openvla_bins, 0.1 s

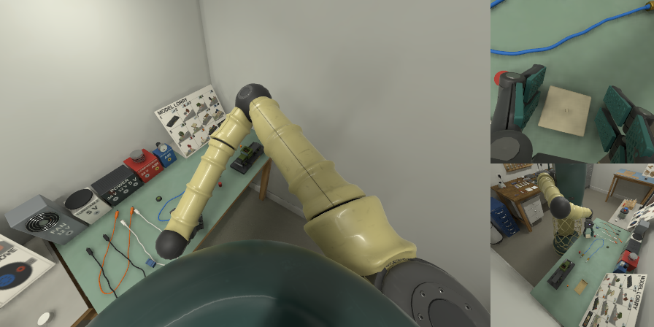R -234 253 705, -9 10 99, 98 -14 11, 72. Base. Camera 1488, 0 -66 -75

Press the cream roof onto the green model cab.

128 128 128 128 128 128 164 128 128 128
